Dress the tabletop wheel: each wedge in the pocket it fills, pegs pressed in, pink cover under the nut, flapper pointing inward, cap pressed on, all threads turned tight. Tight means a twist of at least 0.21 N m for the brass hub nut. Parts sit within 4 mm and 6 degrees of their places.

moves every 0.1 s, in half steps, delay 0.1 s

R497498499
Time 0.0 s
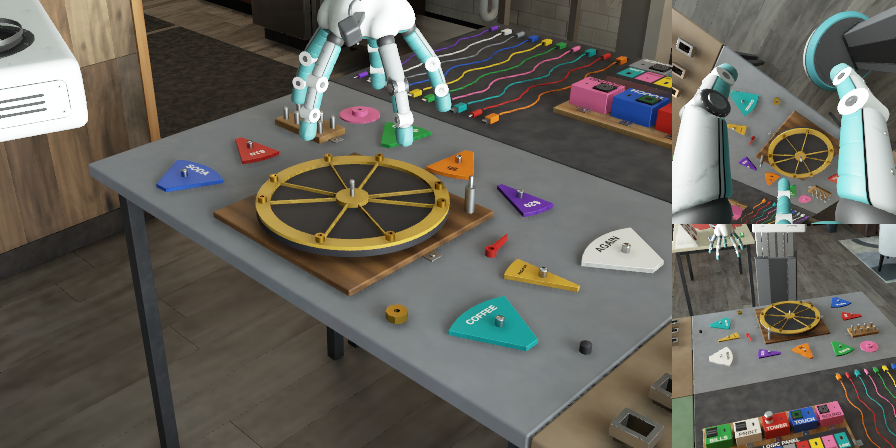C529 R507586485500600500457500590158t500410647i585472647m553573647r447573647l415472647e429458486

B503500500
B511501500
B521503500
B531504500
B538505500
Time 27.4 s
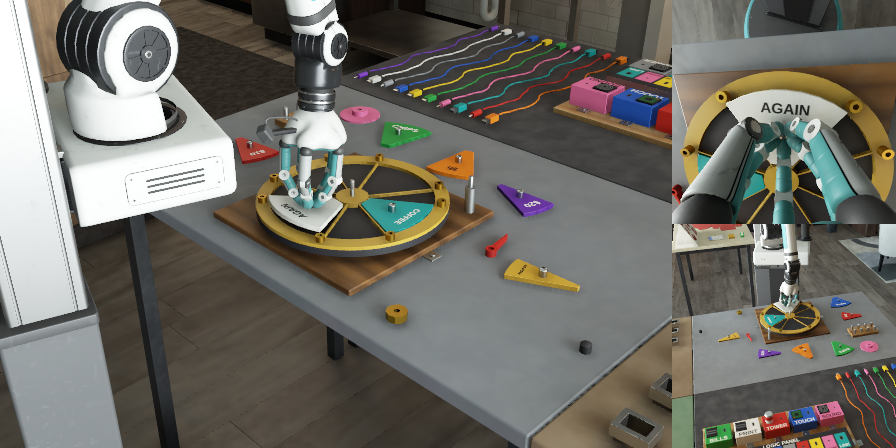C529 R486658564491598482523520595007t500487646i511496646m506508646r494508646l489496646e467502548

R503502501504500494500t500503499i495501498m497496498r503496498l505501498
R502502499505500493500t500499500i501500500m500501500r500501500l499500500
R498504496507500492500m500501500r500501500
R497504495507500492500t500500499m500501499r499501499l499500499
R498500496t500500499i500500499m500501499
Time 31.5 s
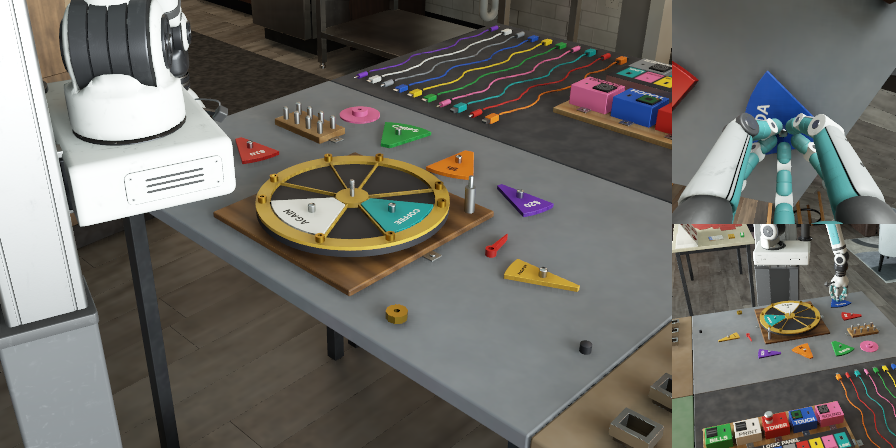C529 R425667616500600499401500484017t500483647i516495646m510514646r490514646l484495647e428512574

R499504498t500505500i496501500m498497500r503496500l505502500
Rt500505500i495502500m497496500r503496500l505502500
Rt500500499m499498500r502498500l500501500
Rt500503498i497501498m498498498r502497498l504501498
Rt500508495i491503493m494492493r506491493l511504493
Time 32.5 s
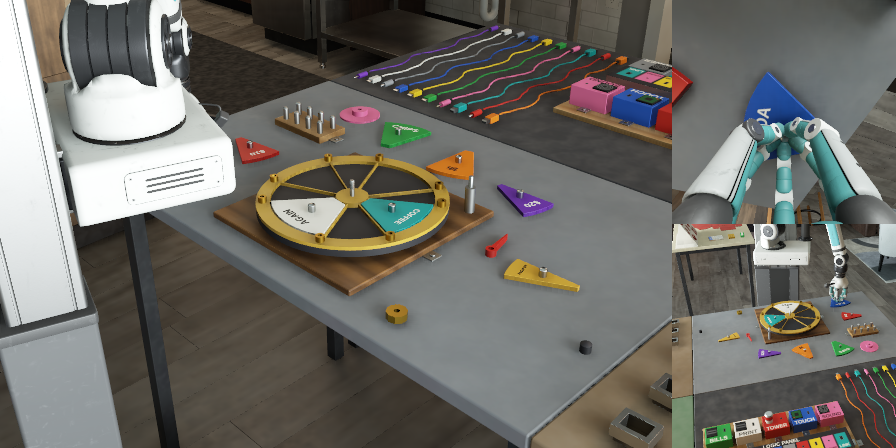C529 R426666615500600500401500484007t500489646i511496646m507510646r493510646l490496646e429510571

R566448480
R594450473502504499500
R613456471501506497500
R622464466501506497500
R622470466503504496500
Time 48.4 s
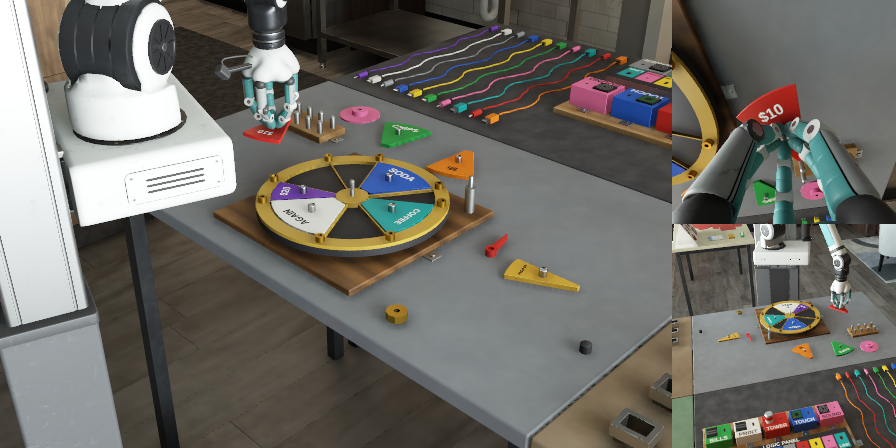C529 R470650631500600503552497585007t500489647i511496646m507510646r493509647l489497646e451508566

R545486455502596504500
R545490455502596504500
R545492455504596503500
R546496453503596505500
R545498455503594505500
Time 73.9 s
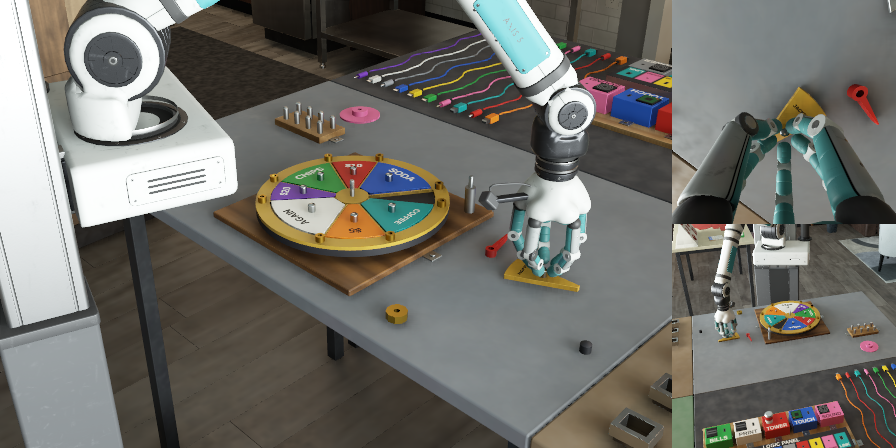C529 R575667525500600500567500574018t500483646i516495647m510514646r490514647l484495647e507529518

R497504499t500504501i495502500r503495500l505502500
Rt500504501i494502500m497496500r503495500l506502500
Rt500505500i499500499m500499500r500499499l501500499
Rt500503498i495501497m498497498r503496497l505502497
Rt500507495i488504492m494491493r508490492l512504492
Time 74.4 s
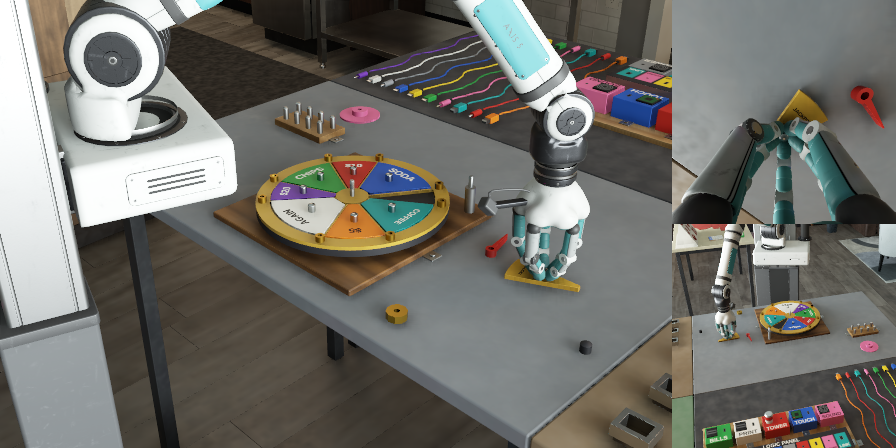C529 R575668525500600500567500574010t500488648i512496648m508511647r492511648l488496648e508529518

Rt500511492i482506488m490486489r512484488l518506488
R499496498t500512492i481506487m489485488r512483487l519506487
R499486498i481506488
R498472501500502500500r511484488l518506488
R490462507500512500500
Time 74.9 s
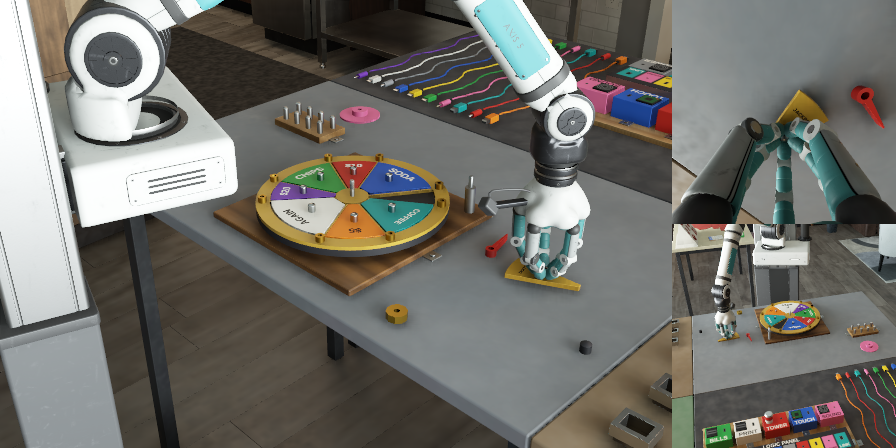C529 R575667525500600500567500574007t500489646i511497646m507510646r493509647l489497646e507527518

R481456516499526498500
R465456533501548497500
R453456548501568497500
R445460555501580497500
R443464555503584496500
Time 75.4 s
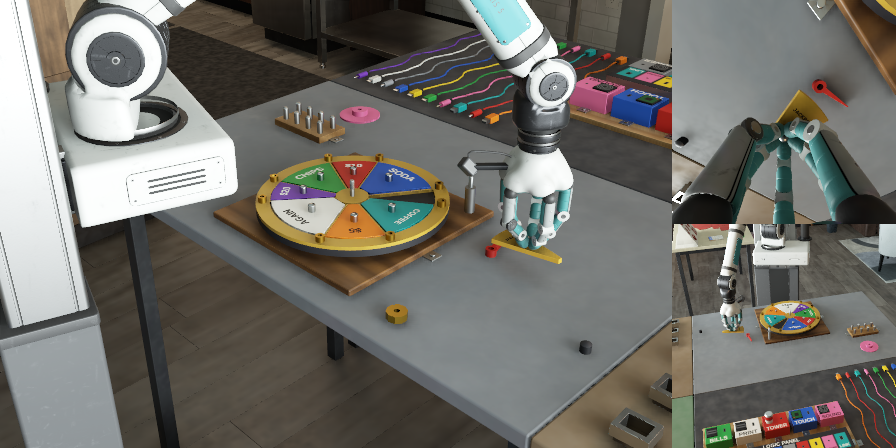C529 R567656533502600500591498540007t500489646i511497646m507510646r493509647l489497646e497515522

R445468555504584496500
R446472554504582496500
R446476554504582496500
R446480554505582497500
R445482552505580497500
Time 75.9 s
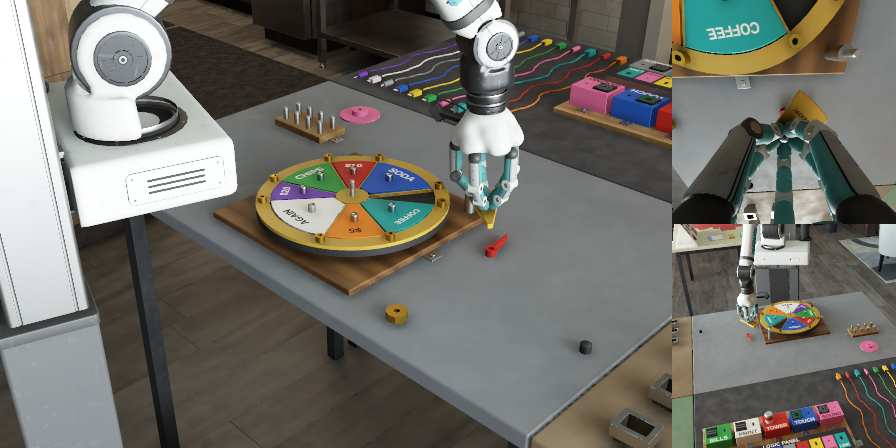C529 R552648549507600499593494464007t500489646i511497646m507510646r493509647l489497646e486506529

R447486551507578496500
R449492550507578496500
R450498547507576496500
R450500547509576496500
R450504547509574496500
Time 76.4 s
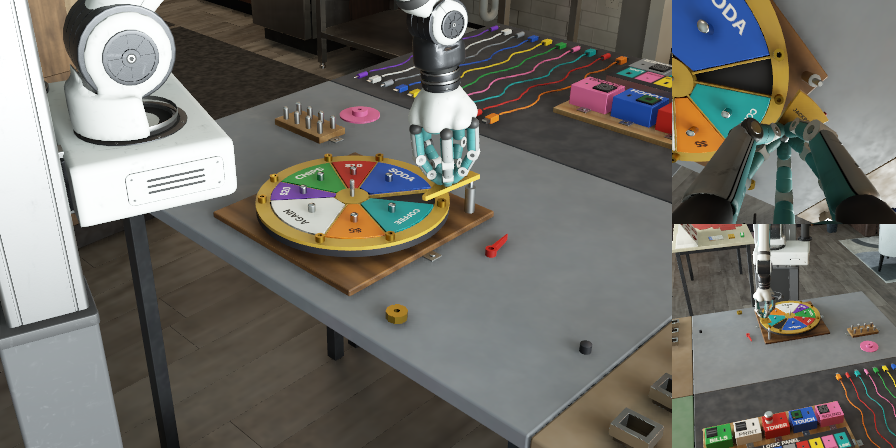C529 R539646563510599499545495411007t500489646i511497646m507510646r493509647l489497646e477502535

R452510546509572496500
R457516544507566496500
R462524535508556498500
R472528525506542499500
R486528512504522500500
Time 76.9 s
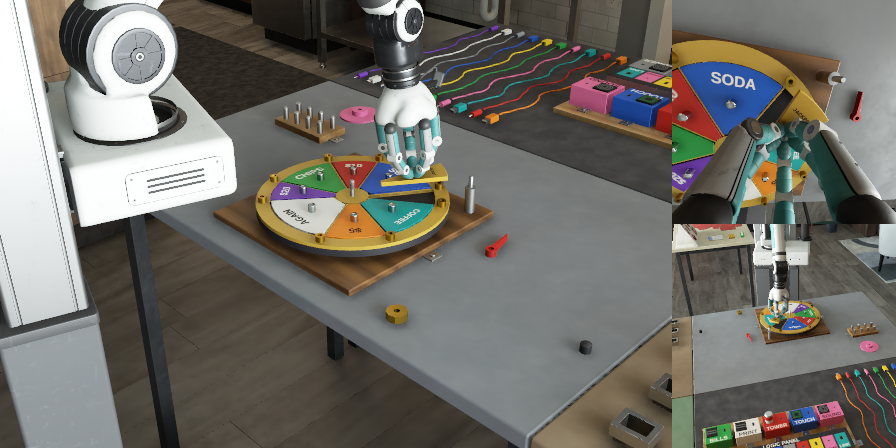C529 R527651575513599499487500401007t500489646i511497646m507510646r493509647l489497646e475504543

R496522502
hold
hold
R498498496
hold
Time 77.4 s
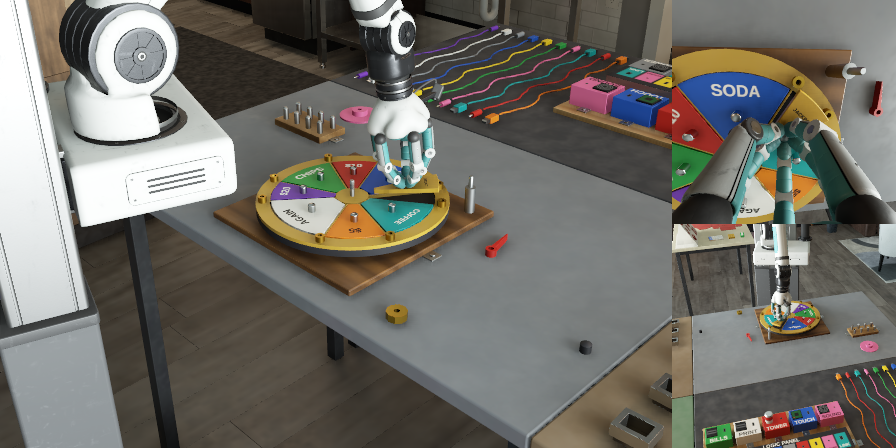C529 R526655576513599499482502402007t500489646i511497646m507510646r493509647l489497646e476505544

R501500497499500498500
R501502497497502499500
R501506497
R501510497498502501500
R496510497
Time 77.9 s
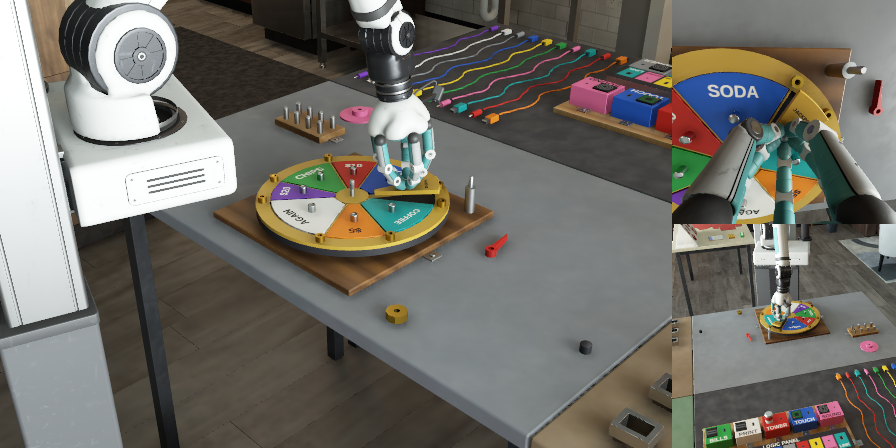C529 R527656576513599498481500402007t500489646i511497646m507510646r493509647l489497646e477507545

R490508498499500503500
R490506498501500506500t500507496i489504493m493492494r507490493l511503493
R492506497501500511500t500501499i498501499m499499499r501498499l502501499
R496506497500500513500t500499500i501500500m500501500r500501500l499500500
R501506497500500513500m501501500r500501500
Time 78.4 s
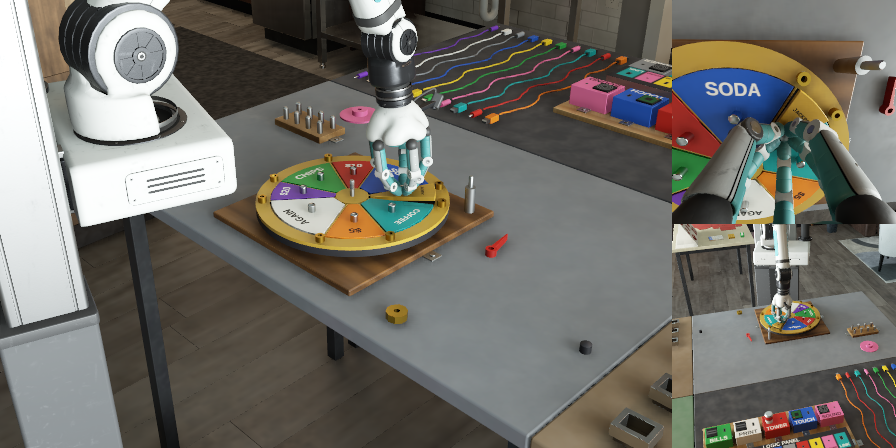C529 R524659576507600497480499402009t500487646i512496647m508510646r493510647l488496647e480509546

R503504496502500513500t500499500r500501500l499500500
R503498496i501500499m500500499r499501499
Rt500497499i503499499m502502499r498502499l497499499
R499496498r498502499l497499499
Rt500498500m501502500
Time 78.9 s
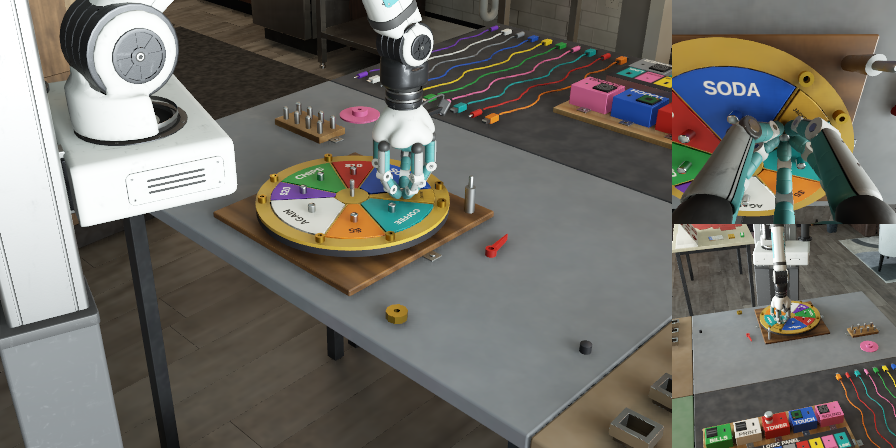C529 R525660576500600498480498402013t500485646i514496646m509512645r492512646l486496646e482510546

Rr499502501l497499501
Rt500499501i501499501m500501501
R499492498
R499480498
R496468504
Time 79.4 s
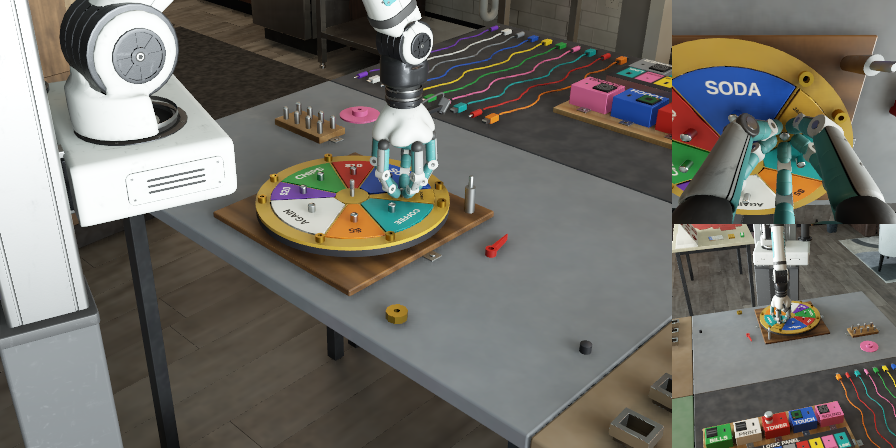C529 R525658576500600498480498402018t500483646i517494647m510514646r490514647l483495647e481509545

R490464516500498500500
R481466538l501500500
R468474570500496500500
R456482596500494500500
R451490607501494502500
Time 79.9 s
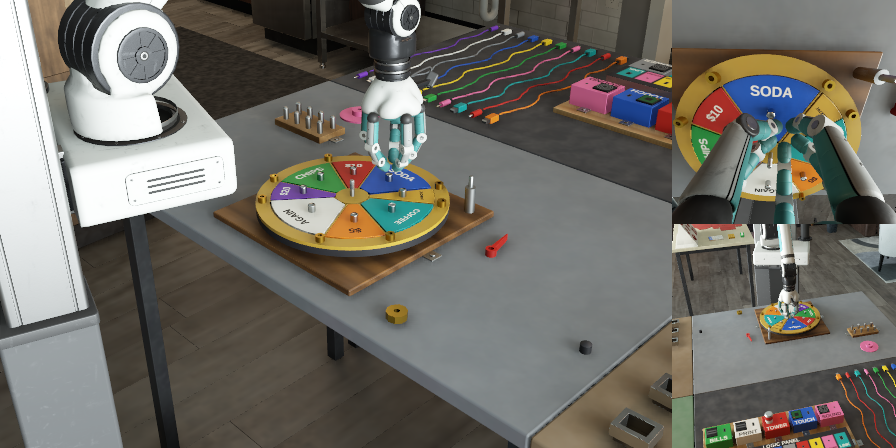C529 R518650591501600497484498401018t500483646i517494647m510514646r490514647l484495647e473506550

R450496610503494501500
R450502610503494501500
R448506611503494501500
R448508611503494501500
R448510611503494501500
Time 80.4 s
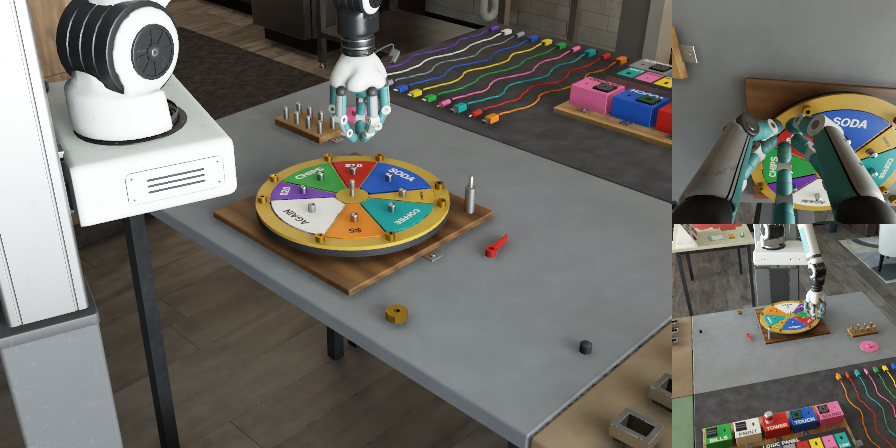C529 R505651622500600498489498401018t500483646i517494647m510514646r490514647l484495647e467513565

R448512611503494501500
R448514611502494499500
R448514611502494499500
R453512602503494501500
R463508579504494500500
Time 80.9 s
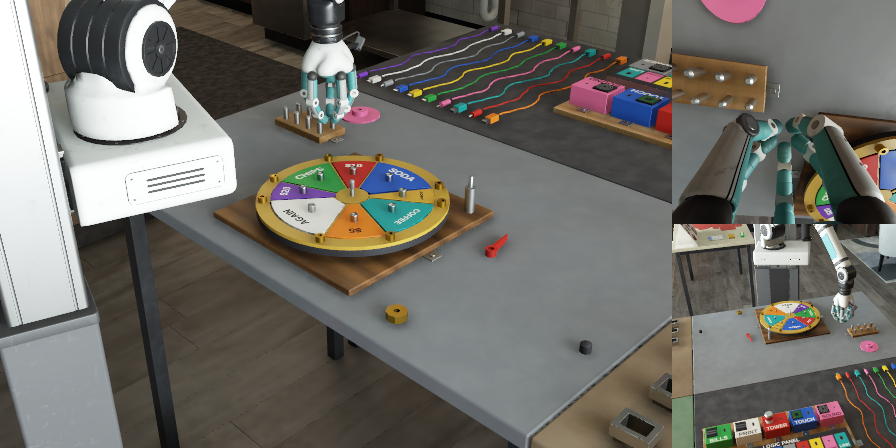C529 R491656653500600499495499400018t500483646i517494647m510514646r490514647l484495647e461528580

R477504552
R488500521
R497498504
hold
hold
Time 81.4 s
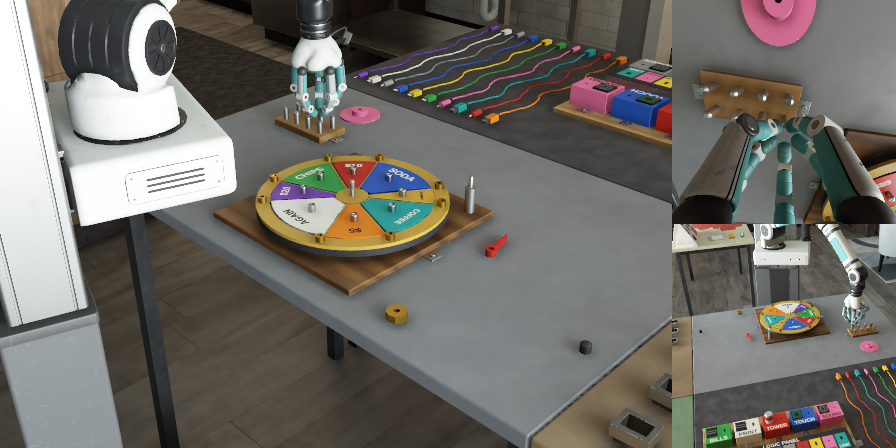C529 R488656660500600500497500400018t500483646i517494647m510514646r490514647l484495647e459532583

R500512496
R500528496
R501534497
R501532497t500501500i498501500m500499500r501498500l502501500
R499522498t500504500i495502500m498496500r503495500l505502500
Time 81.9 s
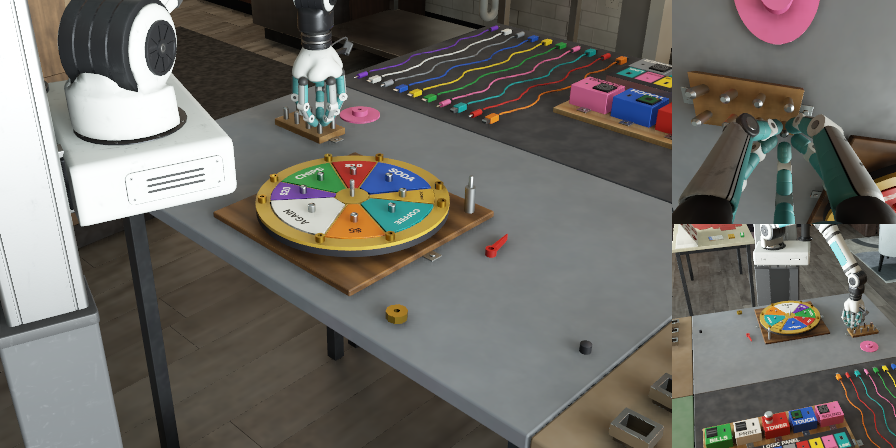C529 R488664660500600500496500400018t500483646i516494647m510514646r490514647l484495647e460536585

R499512498i495502500
Rt500505500i494502499m497496500r504495499l506502499
Rt500505500i494502499m497496500r504495499l506502499
R498498496t500505500i499500499m498498500r501499499l501500499
Rt500503498i493502496m496495497r504494496l506502496
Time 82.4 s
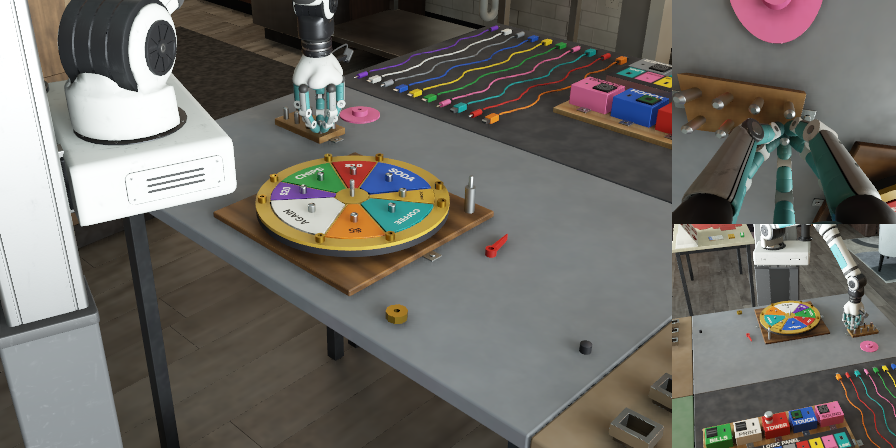C529 R488665660500600500496500400009t500488648i512496648m508510648r493510648l489497648e460537586

Rt500507495i487504492m493491492r507489492l512504492
Rt500510493i483506489m490487489r510485489l517505489
R501496497m491488490l516505490
R502482495i485505490r510487490
R502466486t500509494
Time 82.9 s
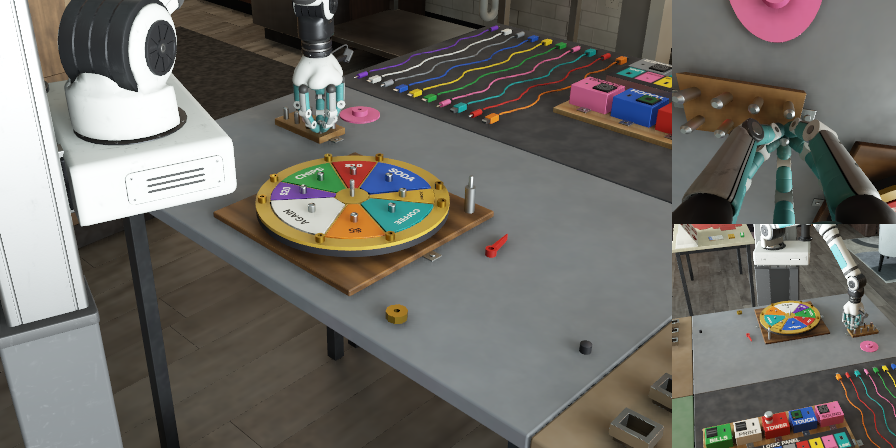C529 R488664659500600500496500400007t500489646i511496646m507509646r493509647l490497646e460536585

R509460460
R516462434
R523464408
R527468388
R530470380
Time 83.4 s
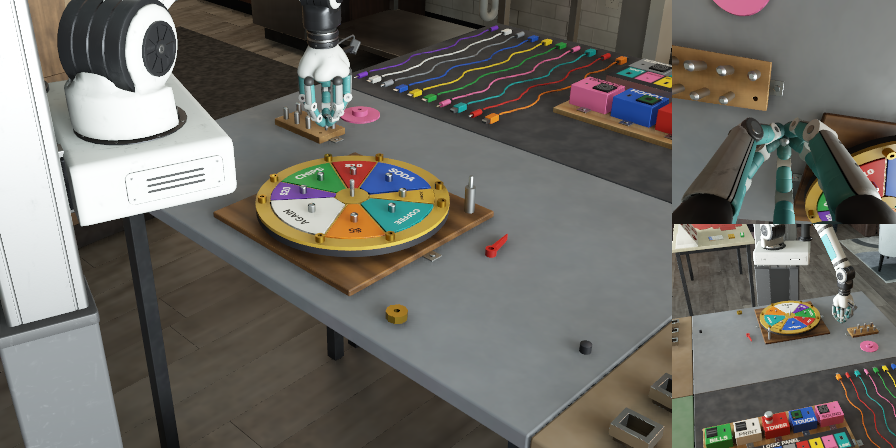C529 R493655640500600501496501400007t500489646i511496646m507509646r493509647l490497646e462520574

R530474380
R528476381
R528480381
R530484380
R530486380
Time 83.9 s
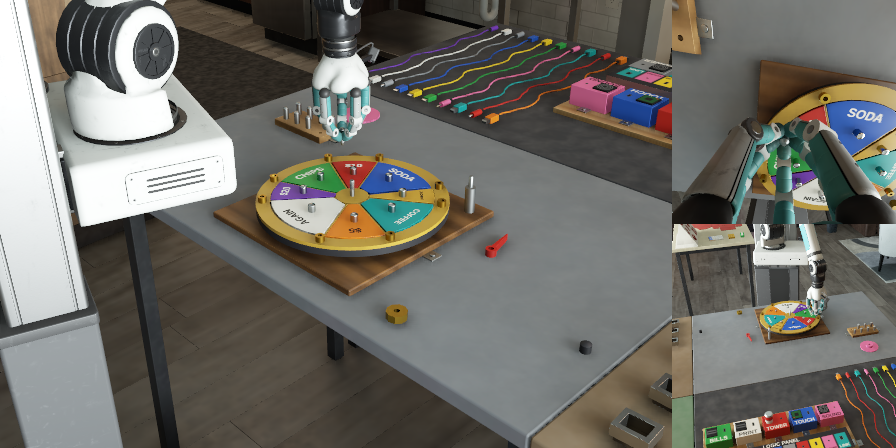C529 R501650608500600501496501400006t500489646i511496646m507509646r493509647l490497646e465506556

R530490380
R530494380
R530498380
R528502381
R528508381
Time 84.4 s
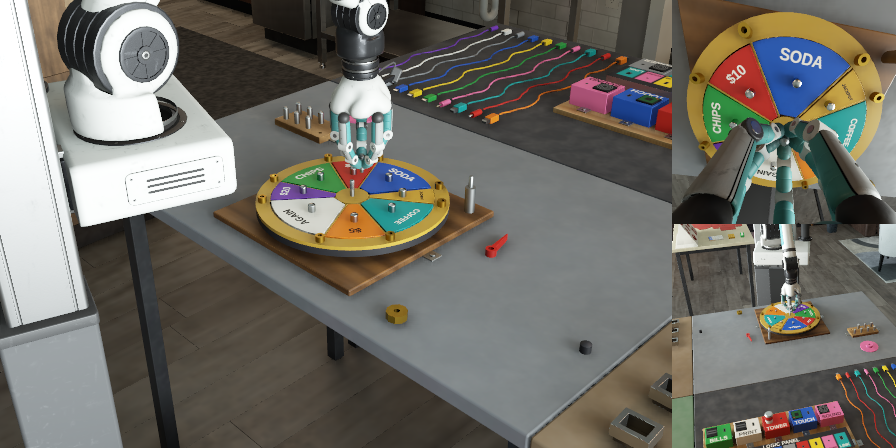C529 R509649575500600501496501400006t500489646i511496646m507509646r493509647l490497646e468499540

R530510382
R530512382
R530512385
R524510405
R515508432
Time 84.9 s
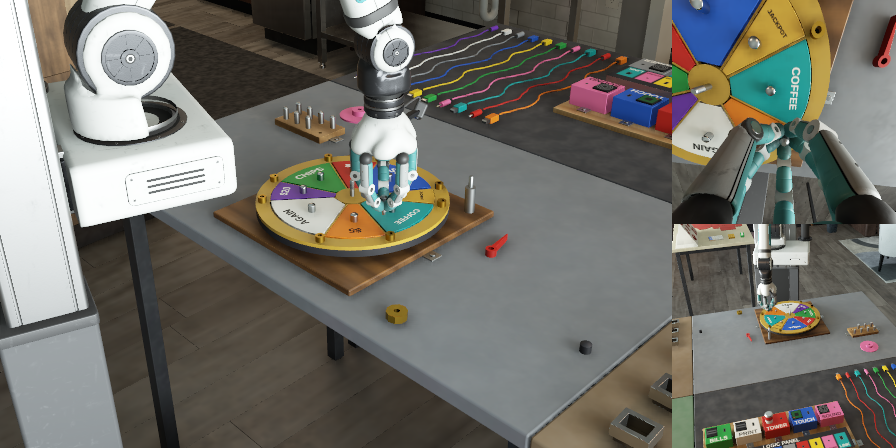C529 R517652545500600501496501400006t500489646i511496646m507509646r493509647l490497646e475498527

R509504464
R503500487
hold
hold
hold
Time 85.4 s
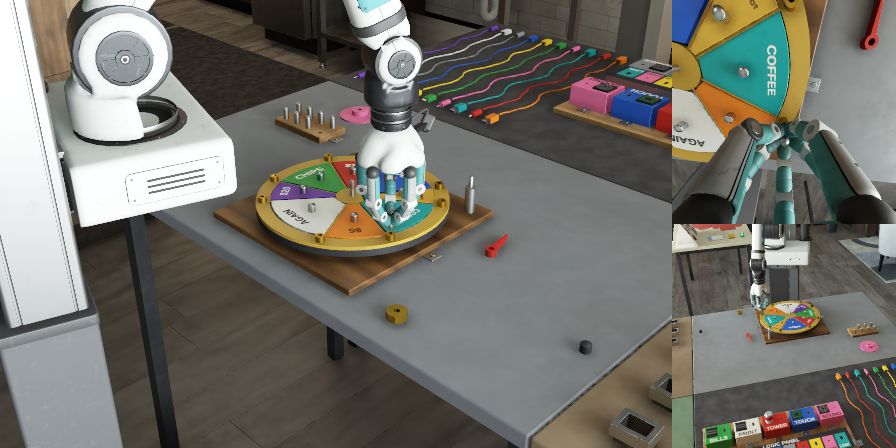C529 R518653541500600500496500400006t500489646i511496646m507509646r493509647l490497646e476499526

R499504498t500511493i483506489m491486490r511485488l517506489
R499510498t500514491i479507486m488483486r513482485l521507485
R499516498i478508485r514481484l522507485
R497518499t500514491
R499520498m487483486
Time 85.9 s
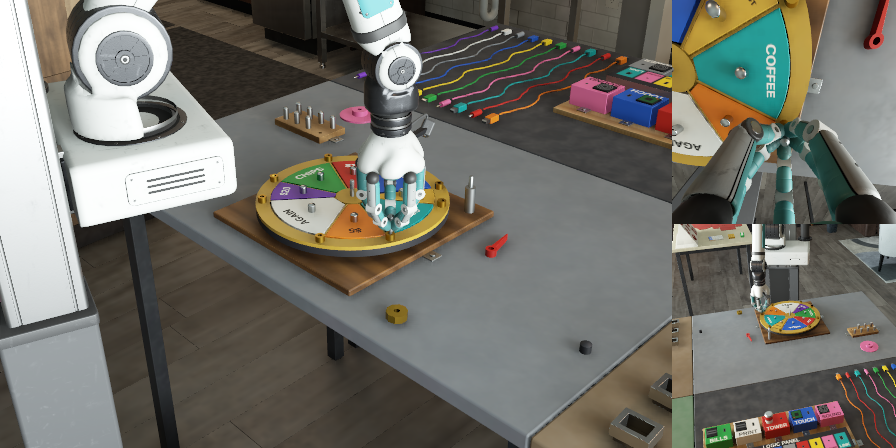C529 R518656541500600500496500400006t500489645i511496646m507509646r494509646l490497646e478500527

R499526498
R499522498
R499518498
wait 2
R499510498t500507496i488504493m493491494r507490493l512504493
R499504498t500501500i499500500m500499500r500499500l501500500
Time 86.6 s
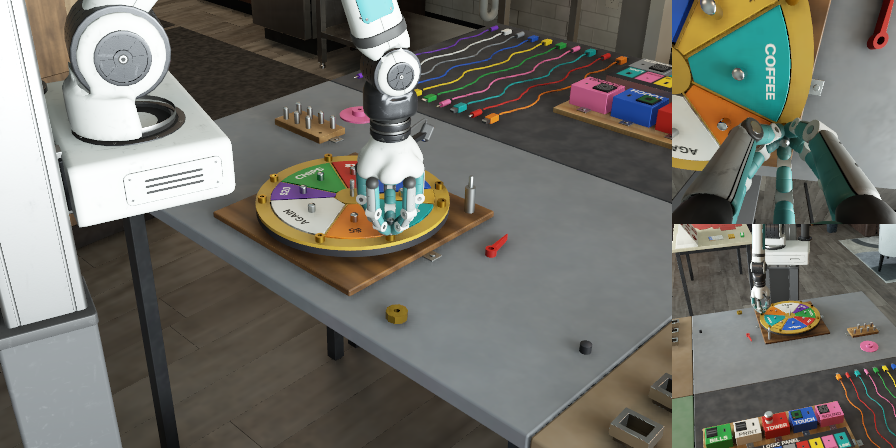C529 R518657541501600500497500400006t500489645i511496646m507509645r494509646l490497646e479501527

R499500498t500499500i501500500m500501500r500501500l499500500
R499500498
R499498498t500499499m500500499r500500499l500500499
R499494498i501500499m501500499r500500499l500500499
R499482498t500498499i502499499m502502499r499501499l498499499
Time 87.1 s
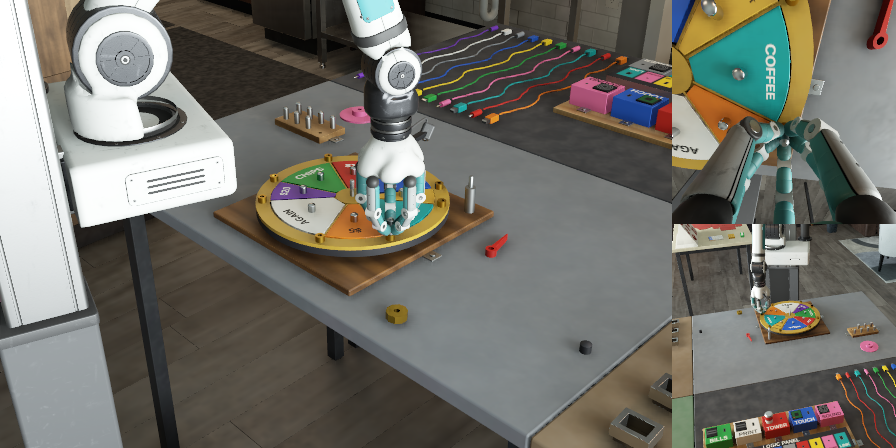C529 R518657541500600500497500400011t500487646i512496647m508511646r492511647l487496647e479501527

R497472499r499501499
R496464502r499501499
R496462509i502499500r499502500l498499500
R494464537500498500500t500499501i502500501m500500501r499502501l498499501
R487470567t500498502m500501501
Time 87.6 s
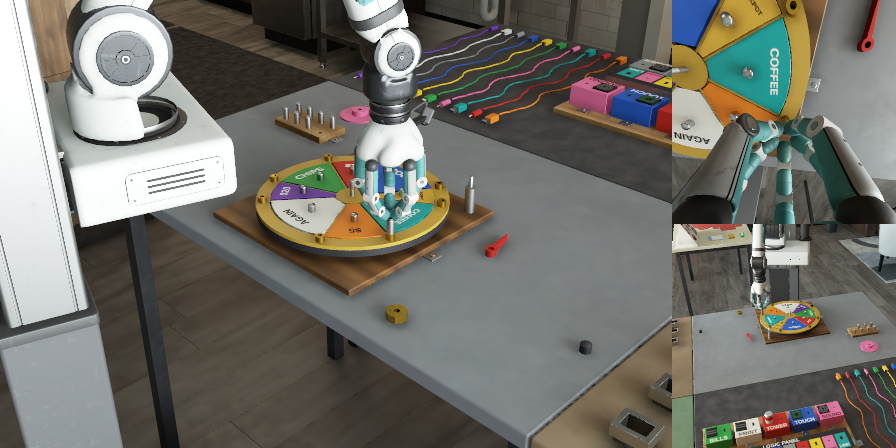C529 R517648543500600500497500400015t500485645i515495646m510513645r491512646l485496646e471496526

R480476595500498500500i501500501r499501501
R478480612500498500500
R476486622500496500500
R476492622
R476496622503498501500
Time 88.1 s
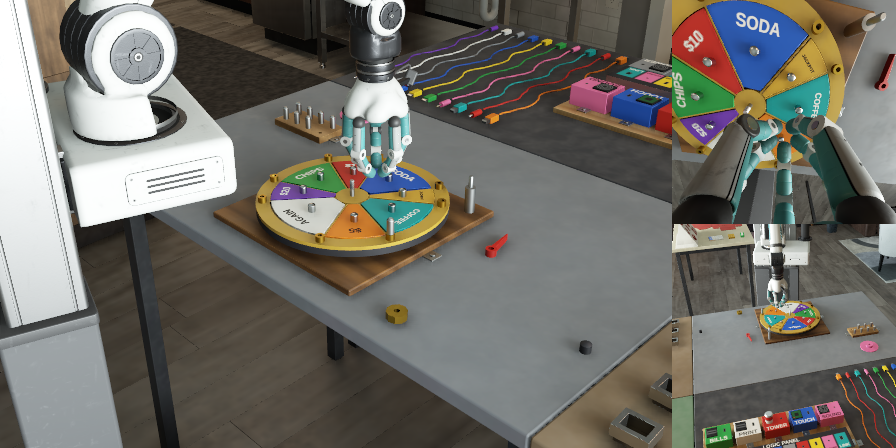C529 R512643572501600499499499400017t500483647i516495647m509513646r490514647l484495647e466497538

R476498622503496501500
R476502622
R476508622503498501500
R475512620503498501500
R475514620501496502500
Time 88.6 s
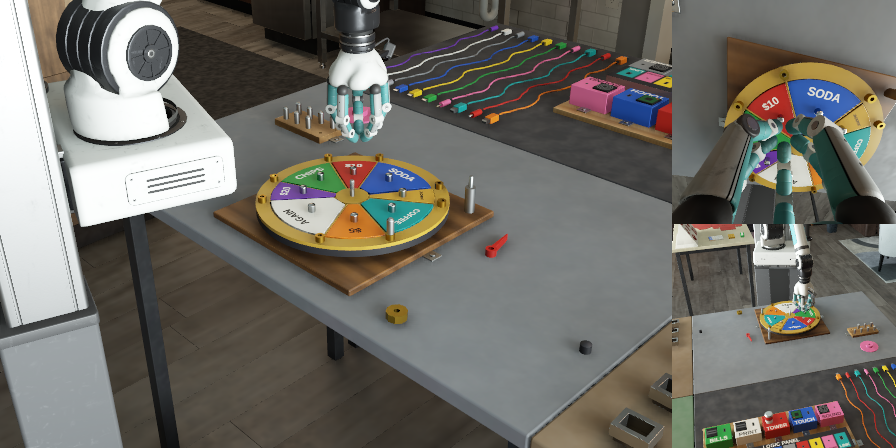C529 R506644606500600499502499400017t500483647i516495647m509513646r490514647l484495647e465505555

R478516621
R478518621502496499500
R475522620
R475524620503498501500
R476526622503498501500
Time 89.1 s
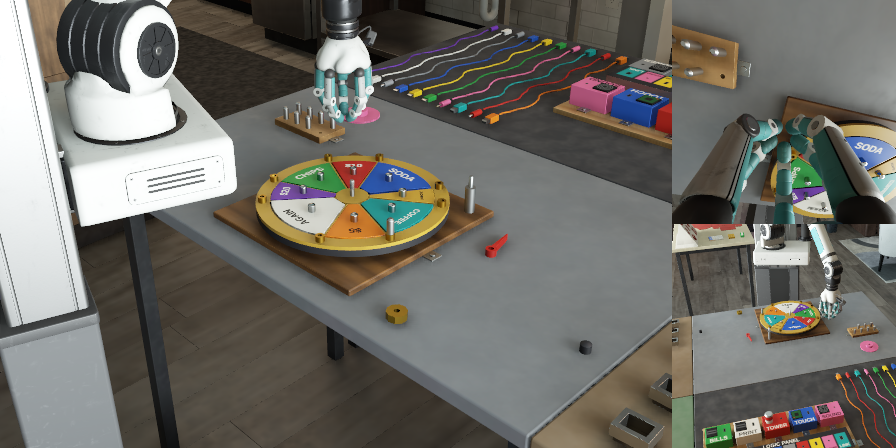C529 R500650640500600499505499400017t500483647i516495647m509513646r490514647l484495647e464522574

R478528616502496499500
R482532594
R486532565
R494532532
R497532508t500502500i498500500m500500501r501498500l502500500
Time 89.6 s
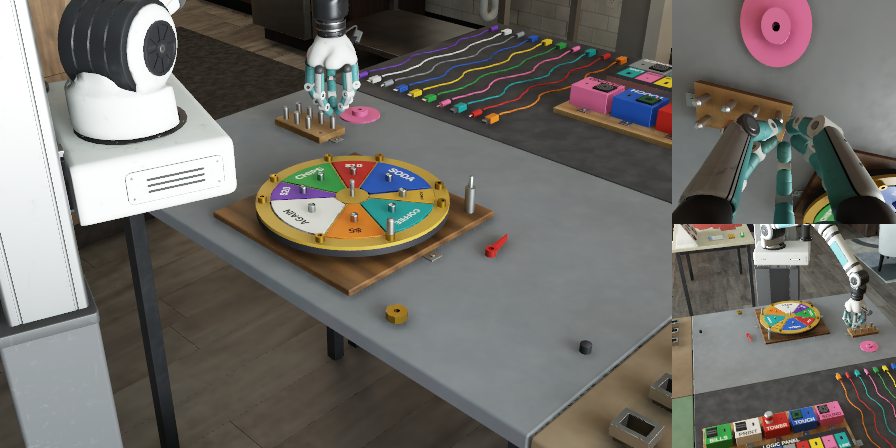C529 R495659665500600499507499400017t500483647i516495647m509513646r490514647l484495647e463541587

R501530497t500505500i495501500m498497501r503496500l505501500
R501524497t500505500
R499512498t500505500i495502500m497495500r503495500l505502500
Rt500505500i494502500m496495500r503495500l505502500
R498498496t500501499i499500499m499499499r500499499
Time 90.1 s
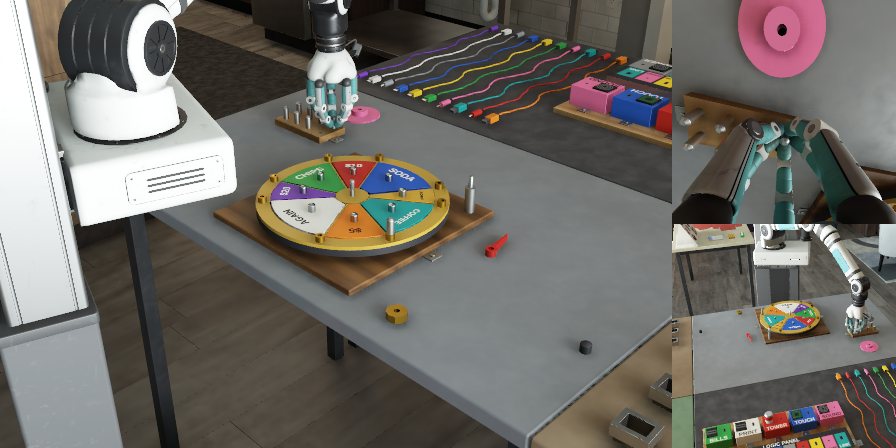C529 R495665666500600500507500400010t500488647i512496648m508511648r492510648l488496647e463544588

Rt500505497i493502495m496494495r505494495l507502496
Rt500509494i487504491m492489491r508489491l512504491
Rt500512493i483506489m490486489r510486489l515505489
R500494496m490487490r510487490
R502480495
